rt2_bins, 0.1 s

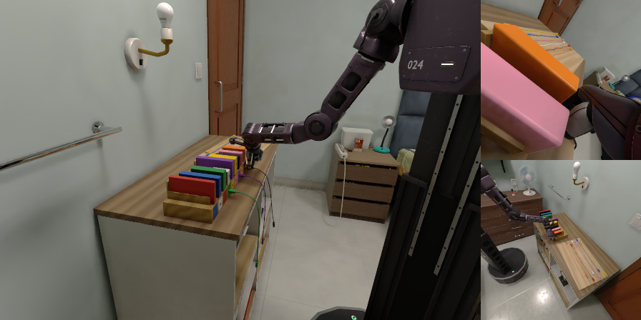R 261 -581 811, 4 -5 -100, -56 -83 2, 11, tips 13 27 105, 20 50 106, 5 51 105, -8 36 47, -18 35 42. Base. Camera 633 376 1214, -30 -89 -34, -95 31 3

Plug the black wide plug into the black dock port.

0 129 127 128 128 128 128 255 128 128 128 128 128 128 128 128 128 128 128 128 128 128 128 128 128 128
